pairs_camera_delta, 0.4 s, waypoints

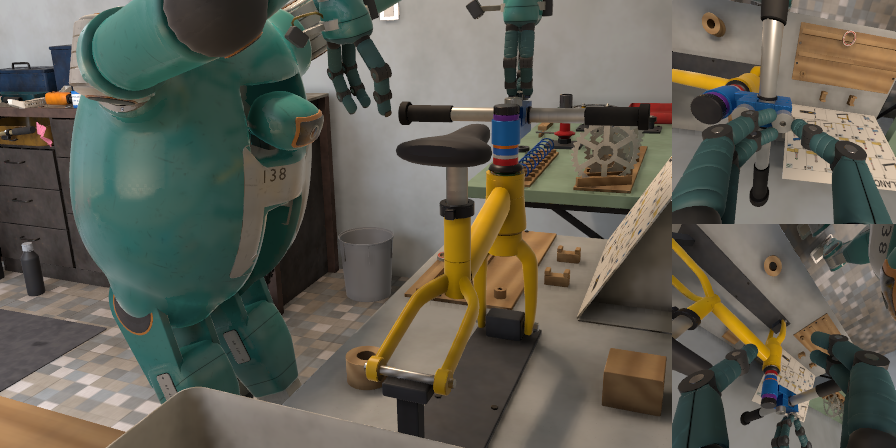R 46 -166 962, 30 87 39, -44 -24 87, 58, tips 0 -38 145, 12 37 147, -12 37 147. L 284 -212 1080, 5 95 30, 36 -30 88, 14, tips 0 16 145, 12 -16 146, -12 -14 146. Base. Camera 522, -6 -95 -30

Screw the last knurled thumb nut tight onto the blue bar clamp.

R: position x=+0 y=+0 z=+0 grip=-1 thumb thumb_x=+0 thumb_y=+1 thumb_z=+0 index index_x=+0 index_y=+0 index_z=+0 middle middle_x=+0 middle_y=+0 middle_z=+0 | L: position x=+0 y=+1 z=-1 rotation rx=+2.2 ry=+43.2 rz=+13.7 grip=-14 thumb thumb_x=+0 thumb_y=-11 thumb_z=-4 index index_x=+0 index_y=+8 index_z=-3 middle middle_x=+0 middle_y=+6 middle_z=-2 | base forward=+0 left=+0 turn_left=+0.0
